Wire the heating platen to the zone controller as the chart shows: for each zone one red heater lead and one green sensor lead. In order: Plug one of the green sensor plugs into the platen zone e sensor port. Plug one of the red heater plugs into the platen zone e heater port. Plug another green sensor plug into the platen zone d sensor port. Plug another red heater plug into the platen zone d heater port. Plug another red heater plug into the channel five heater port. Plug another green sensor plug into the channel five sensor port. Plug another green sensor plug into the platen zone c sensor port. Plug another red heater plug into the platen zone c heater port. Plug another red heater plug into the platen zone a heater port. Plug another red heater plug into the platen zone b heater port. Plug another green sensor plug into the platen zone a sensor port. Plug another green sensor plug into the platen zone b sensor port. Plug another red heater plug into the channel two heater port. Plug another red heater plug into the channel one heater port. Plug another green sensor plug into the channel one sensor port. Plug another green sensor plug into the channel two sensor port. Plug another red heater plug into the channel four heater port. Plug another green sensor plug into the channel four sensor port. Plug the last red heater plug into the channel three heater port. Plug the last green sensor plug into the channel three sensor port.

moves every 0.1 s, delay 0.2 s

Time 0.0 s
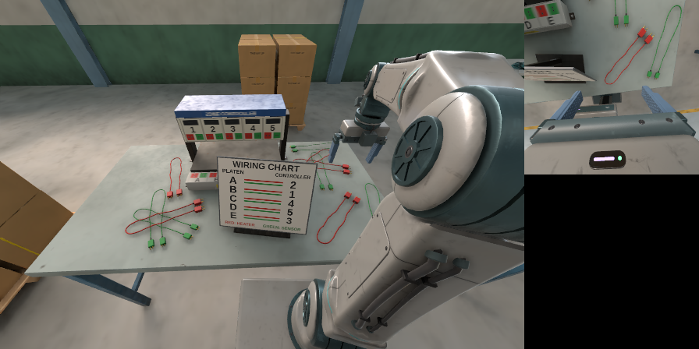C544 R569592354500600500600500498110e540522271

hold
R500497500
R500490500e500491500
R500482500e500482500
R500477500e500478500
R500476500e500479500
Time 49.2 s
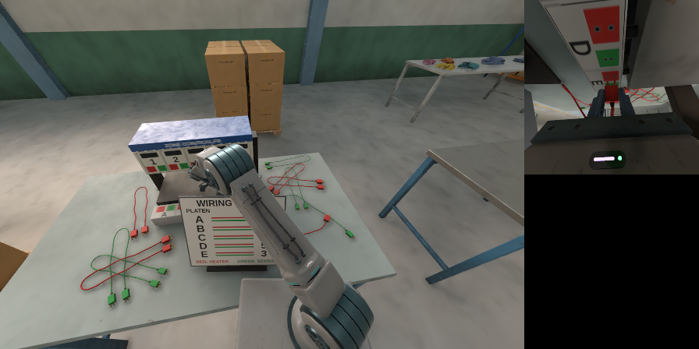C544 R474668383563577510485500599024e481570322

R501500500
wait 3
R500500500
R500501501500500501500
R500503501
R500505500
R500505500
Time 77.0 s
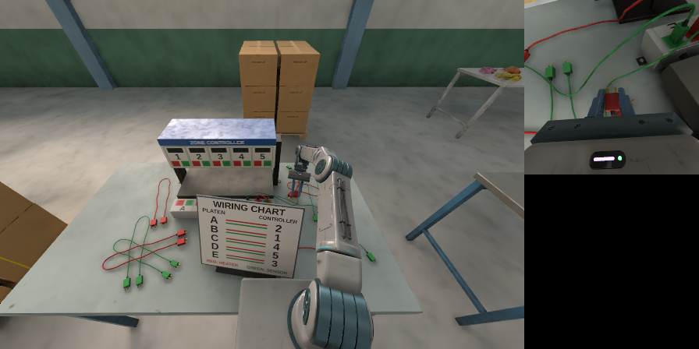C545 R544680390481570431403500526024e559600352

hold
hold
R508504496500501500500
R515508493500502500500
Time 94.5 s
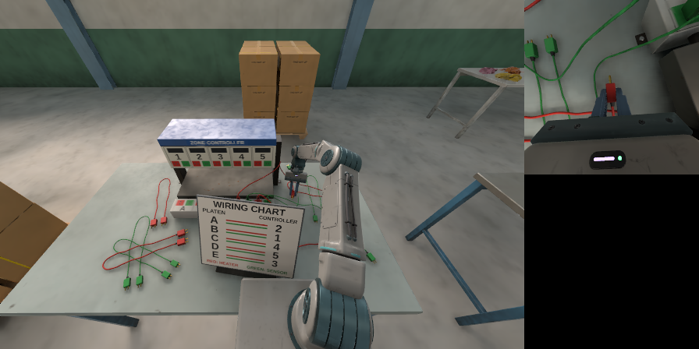C545 R544686398489588453402500522015e560592350

R509485508
hold
hold
hold
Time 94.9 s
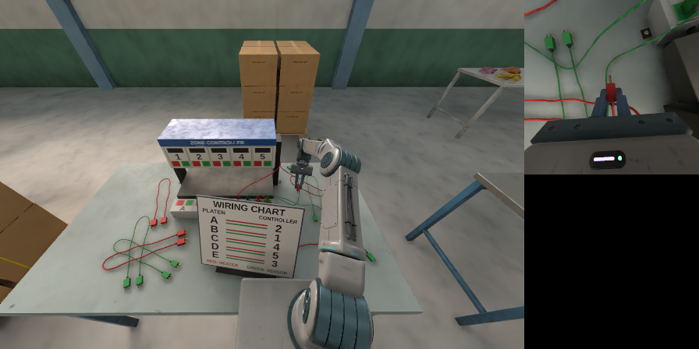C544 R550680403489588453403500522015e561593350

hold
R496492497499507502500
R491483495497514505500
R486472492495522508500
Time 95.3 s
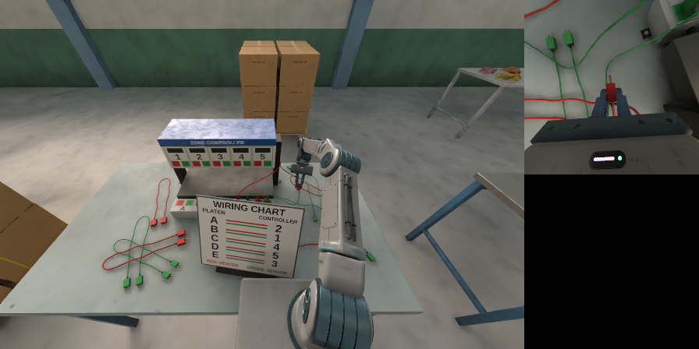C545 R549679402487587453403499526015e561592349

R480467490492529511500
R475465490489533512500
R473468490487533513500
R471472490485532513500
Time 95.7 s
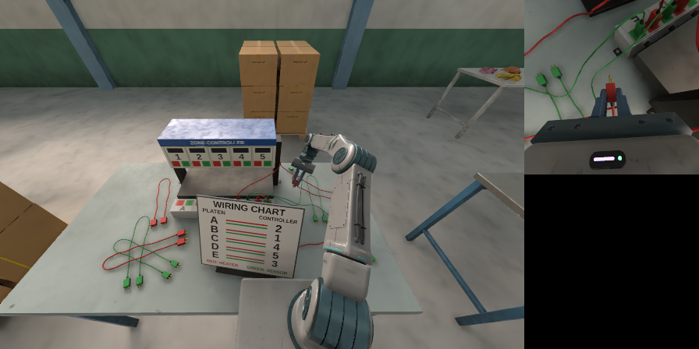C544 R540666398456578455422492562015e569584344

R470475491483531514500
R469479492481530514500e517490487
R469482493479529514500e514491488
R470483494477528513500
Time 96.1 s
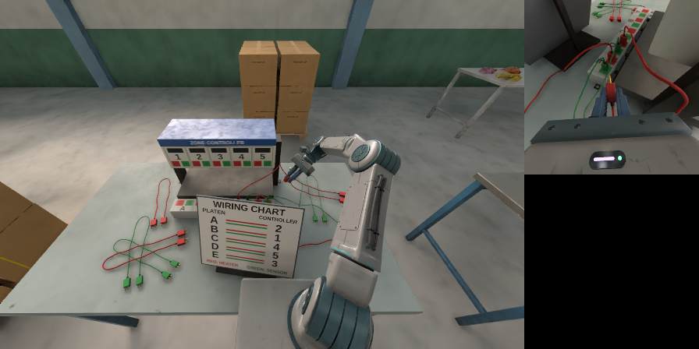C544 R527655394424556467460500592015e578578338

R471483495476526514500
R473485495475525514500
R474485495474524514500
R476485495473523513500
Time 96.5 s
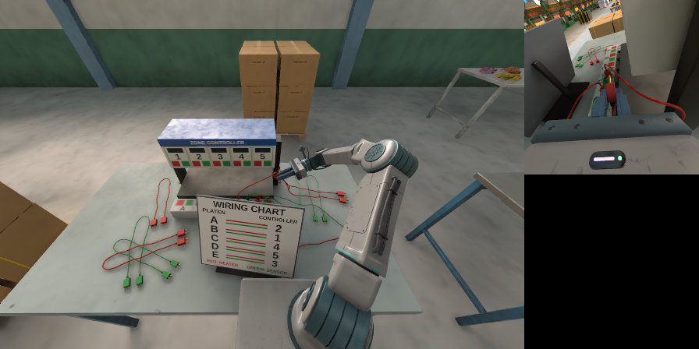C545 R515648392406530486495530595015e584575333

R477485495472521513500
R479487495472520514500
R481488495471519514500
R483488494470517514500
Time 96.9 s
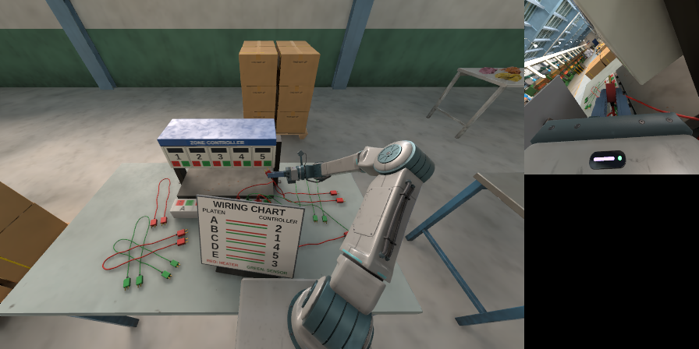C545 R503641390401507514515571569015e589573328

R485488494469516514500
R486490494469515514500
R487491495470514513500
R490494497474513511500
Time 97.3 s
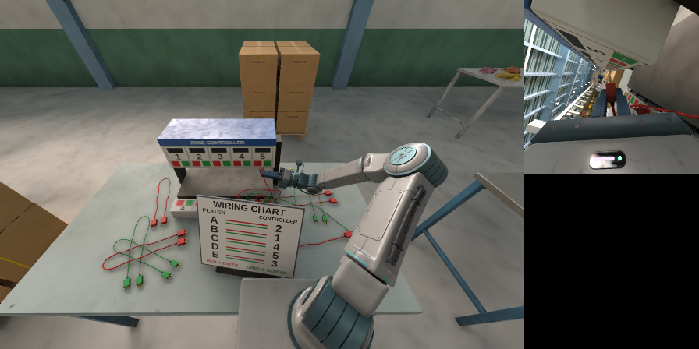C544 R497637387406499533510595531015e592572325

R493497500479512508500
R496501509488507504500
R498503516
R500504515
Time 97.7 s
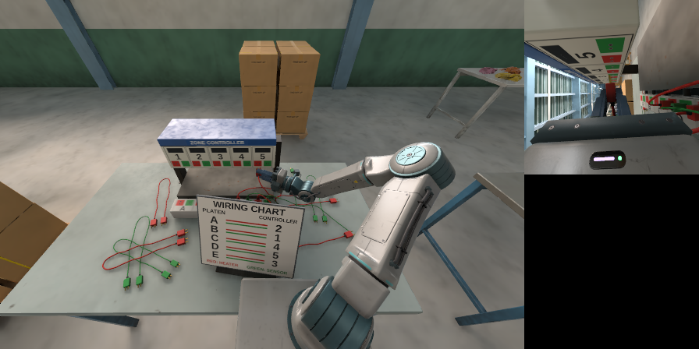C544 R494636388413500549500600500015e592571324

R501503509
R500501504
hold
hold
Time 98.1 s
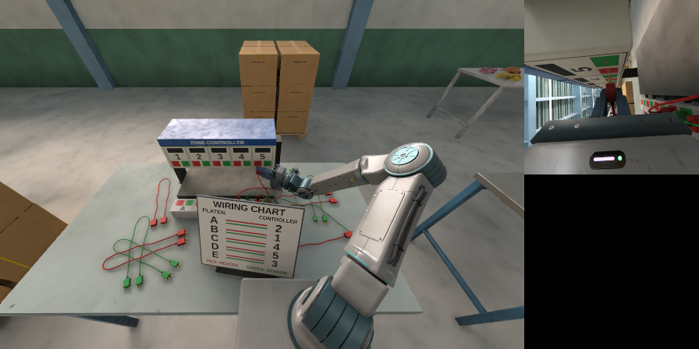C544 R494637393413500549500600500015e591573326

hold
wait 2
R500499500500501501500
R498497501
R498497502500501500500
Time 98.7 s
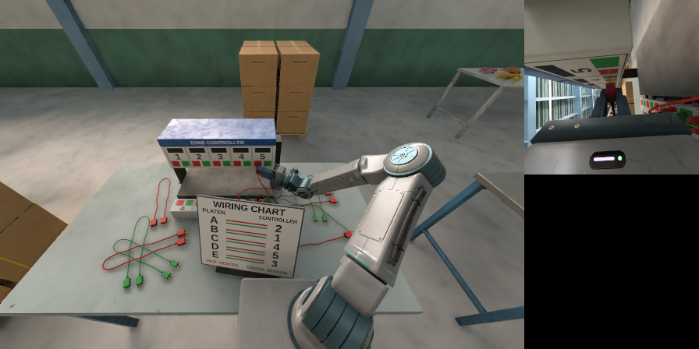C544 R494637393413500549500600500015e591573326

R499499504
R500500505
R500500505
R500500505
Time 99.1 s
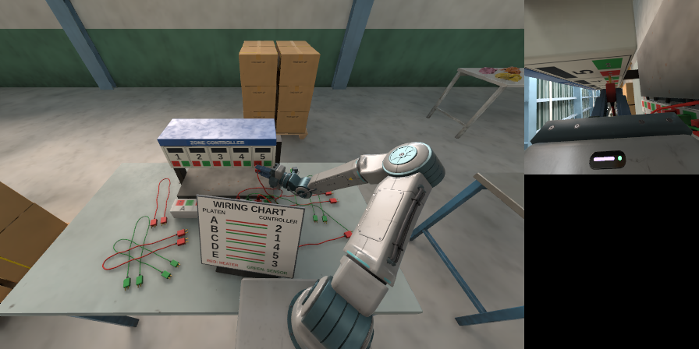C544 R493636394413500550500600500015e591573326

R500499505
R501499507
R501498508
R501499507
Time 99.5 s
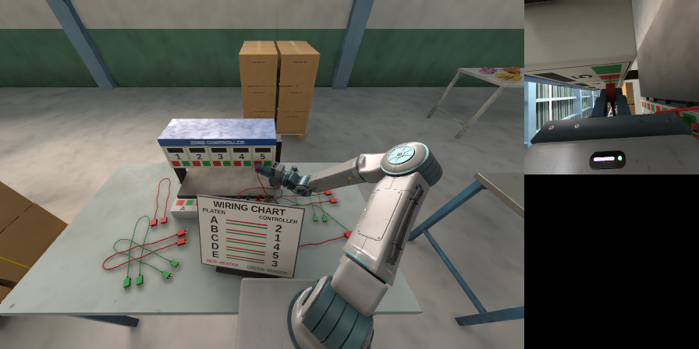C544 R493636396413500549500600499015e590573327

R501499507
R501499508
R501499509
R501499510
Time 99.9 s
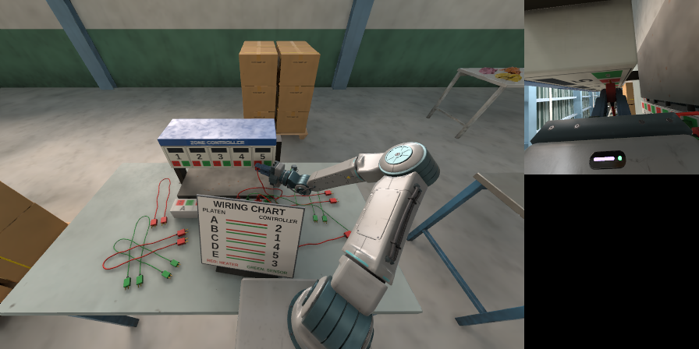C544 R493636398413500549500600499015e590574328

R501499511
R501499510
R501499512
R501499514
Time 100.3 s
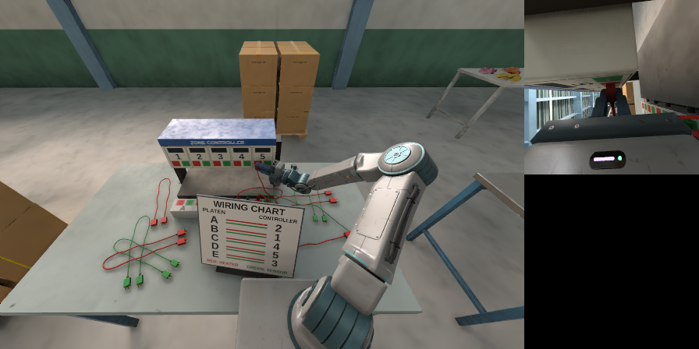C544 R493636399412500548500600499015e589574329

R501499516
R501499518
R500501503500501500500
R500501503500502500500
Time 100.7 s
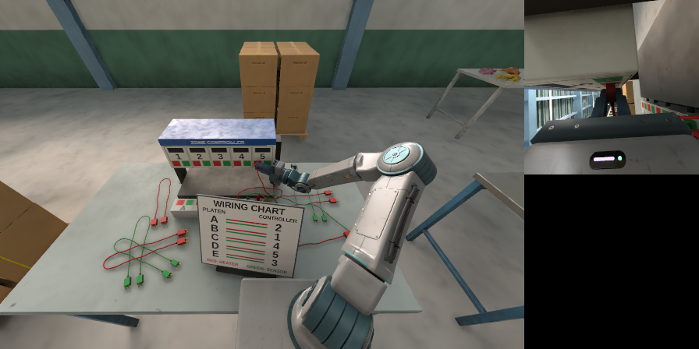C544 R493636400412500547500600499015e589574330

hold
hold
hold
hold
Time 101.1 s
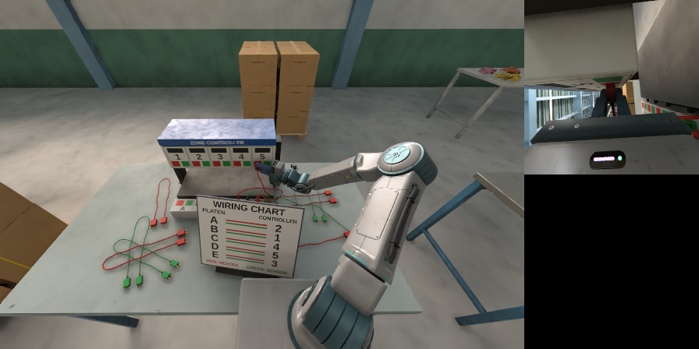C544 R493636399412500548500600500015e589574329

R501499507500503500500
R501499509
R501499506
R501499502
hold
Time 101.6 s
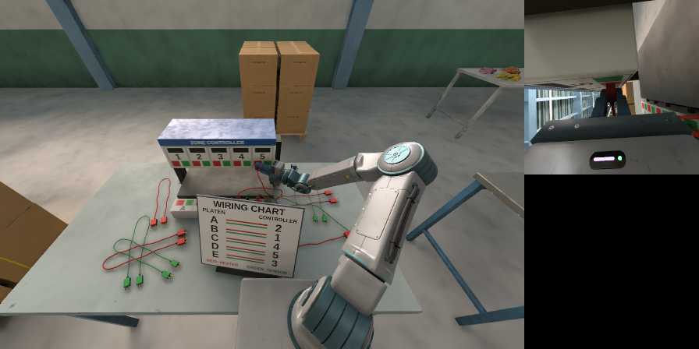C544 R493636399412500548500600499015e589574329

hold
R500500500500500500500
hold
hold
